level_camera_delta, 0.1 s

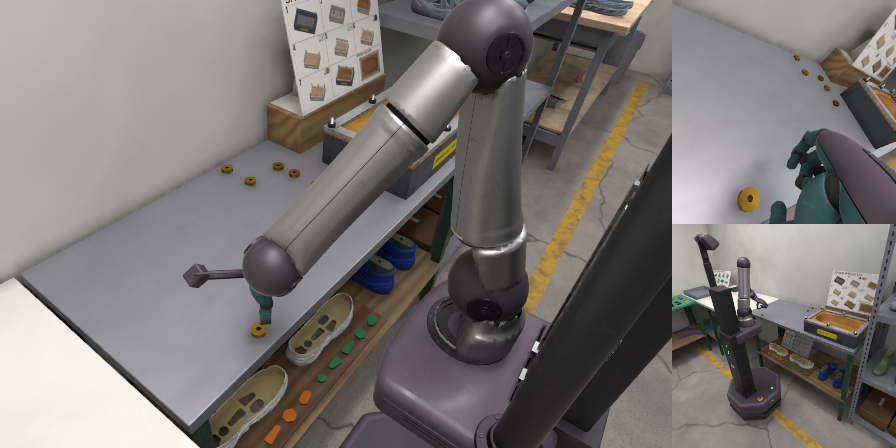R -83 620 519, 0 100 1, -16 -1 99, 24, tips 17 20 107, 17 74 107, 6 43 74, -10 40 66, -21 39 60. Base. Camera 1509, 4 64 77, 100 -7 0

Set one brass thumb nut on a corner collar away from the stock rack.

R491517487500500500501t500500500i500500500m500500500l500500500 B500500500
